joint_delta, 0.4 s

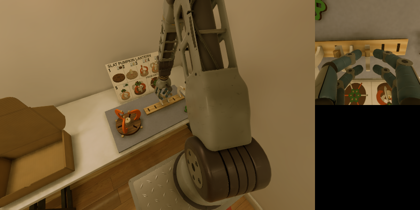R joints 16 47 110 1 23 -108, 685 -141 136, 0 1 -100, -3 100 1, 21, tips 18 -18 146, 18 19 146, -18 19 146, -18 -18 146. Torso joints 559. Base. Head -27 51. Camera 182 155 746, 56 -29 -78, -45 -89 0

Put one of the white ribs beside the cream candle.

R500506499500494500488t500507500i500494500m500494500r500507500 B500500500
